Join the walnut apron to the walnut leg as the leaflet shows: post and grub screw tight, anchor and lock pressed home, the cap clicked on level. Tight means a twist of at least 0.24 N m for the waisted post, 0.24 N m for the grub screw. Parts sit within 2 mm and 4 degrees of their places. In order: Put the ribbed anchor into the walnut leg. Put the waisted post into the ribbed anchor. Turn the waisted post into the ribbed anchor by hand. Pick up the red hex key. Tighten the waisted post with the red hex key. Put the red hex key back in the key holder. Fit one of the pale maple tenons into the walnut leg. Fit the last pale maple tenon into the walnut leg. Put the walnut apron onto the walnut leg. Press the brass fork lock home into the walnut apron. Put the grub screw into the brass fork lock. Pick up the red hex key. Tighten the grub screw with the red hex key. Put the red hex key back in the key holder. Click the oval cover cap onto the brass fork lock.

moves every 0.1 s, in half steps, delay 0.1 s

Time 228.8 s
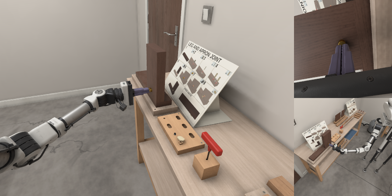C531 R498600447595500530500600500000e401599349

hold
R502500501
R504500501
R506500502
R507500503
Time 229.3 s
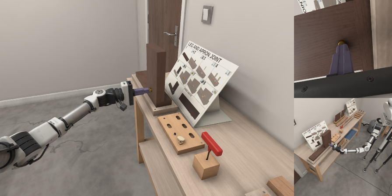C531 R499600447595500530500600500000e401598349

R511500504
R512500502
R512500502
R511500504
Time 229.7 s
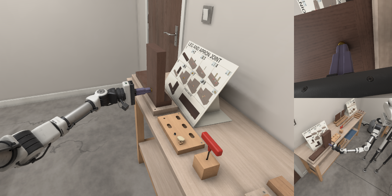C531 R501600448595500530500600501000e402598350

R511500504
R511500504
R511500504
R500502500
